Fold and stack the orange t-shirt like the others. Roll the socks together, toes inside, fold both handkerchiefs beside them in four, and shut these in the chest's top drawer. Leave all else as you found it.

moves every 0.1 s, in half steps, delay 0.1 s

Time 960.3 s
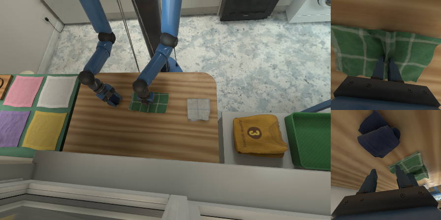C570 R404707337537590475557500582051e393668430 L451722339500600500599500483018e488664409

hold
hold
L499500494
L498500487
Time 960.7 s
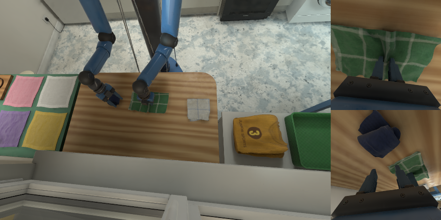C570 R404707337537590475557500582051e393668430 L451722339500600500599500483019e488664409

L498498483
L496498484
L498500492
hold
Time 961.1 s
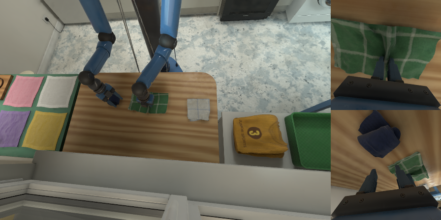C570 R404707337537590475557500582051e393668430 L450722336500600501599500483016e487663406

hold
L500498500498500501492
L500500500500500500492
L500500500500500500492
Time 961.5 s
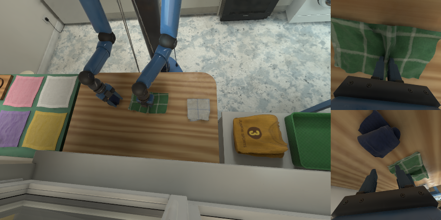C570 R404707337537590475557500582051e393668430 L451721335500600500599500483016e487663406

hold
L500500500500500500495
hold
hold
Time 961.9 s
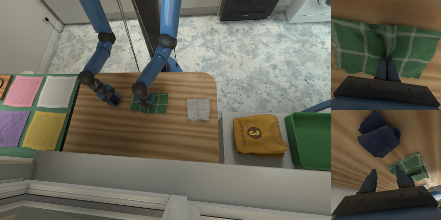C570 R404707337537590475557500582051e393668430 L451722335500600500599500483008e487663406

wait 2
L500500500500498500510
L498498501500498500508
L499498503500498500524
L496496506
L494496510500500500526
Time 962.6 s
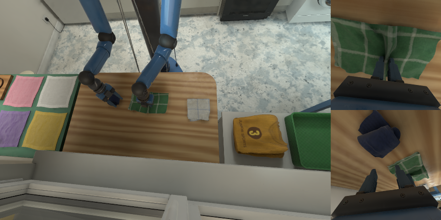C570 R404707337537590475557500582051e393668430 L450721336500600500599500484016e487663406

L492500511
L494502510
L498504505
L501508502
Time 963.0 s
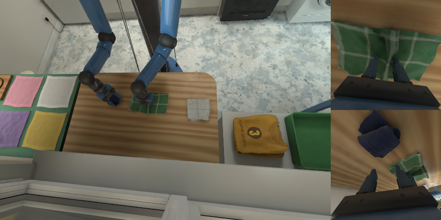C570 R404707337537590475557500582051e393668430 L449721338500600500599500484042e487664408

hold
L500504500
hold
hold
L500506500500500500492
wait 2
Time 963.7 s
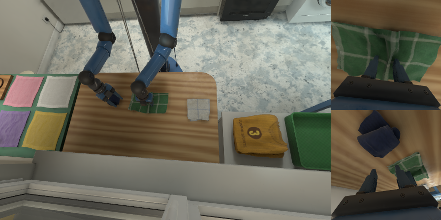C570 R404707337537590475557500582051e393668430 L449722338500600500599500484042e487664408

hold
hold
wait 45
L500504500500500500492
hold
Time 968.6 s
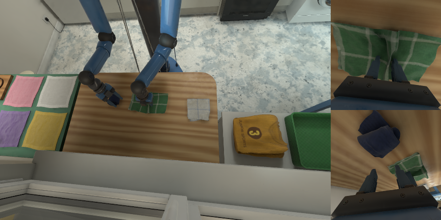C570 R404707337537590475557500582051e393668430 L449722338500600500599500484034e487664408

hold
L503504501500498500497
hold
hold
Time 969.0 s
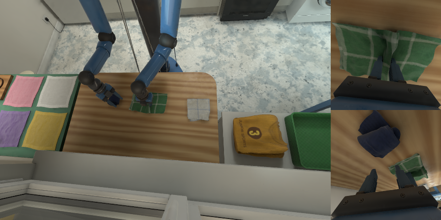C570 R404707337537590475557500582051e393668430 L449722338500600500599500485023e487664408

L501504502502500499494
hold
hold
hold
L500504500500502500493
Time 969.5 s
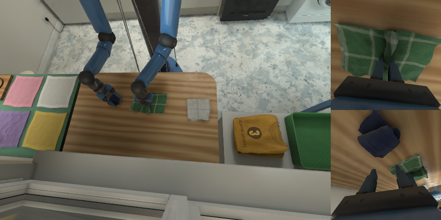C570 R404707337537590475557500582051e393668430 L449722338500600500599500485017e487664408

hold
L501504502500500500497
L501504502500500500495
L503504501500500500495
